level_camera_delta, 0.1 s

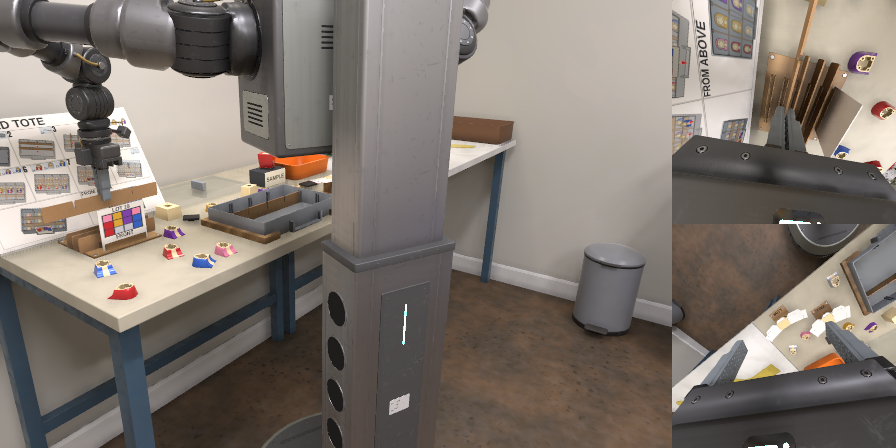R 170 109 1473, 0 100 0, -87 0 -50, 110. L -534 326 1112, 0 100 0, 81 0 -58, 2. Base. Camera 425, 0 33 94, 100 -1 0

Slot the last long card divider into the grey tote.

R500501501500500500500 L530487539500500500498 B500500500
